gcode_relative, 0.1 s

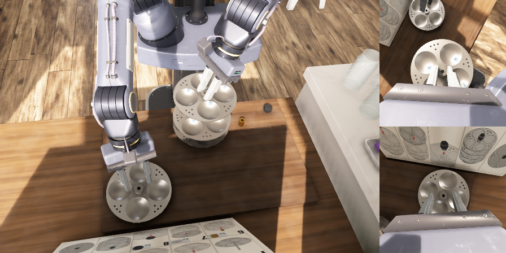R 657 -224 81, 36 12 -93, 31 -95 0, 44. L 465 -42 183, 16 -33 -93, -89 -45 0, 22. Base. Camera 959 -162 754, -56 10 -82, 10 99 6

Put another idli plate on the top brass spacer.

T2 G91 G1 X0.7 Y0.4 Z-1.8 A0.0 B0.0 C0.0 S13.9
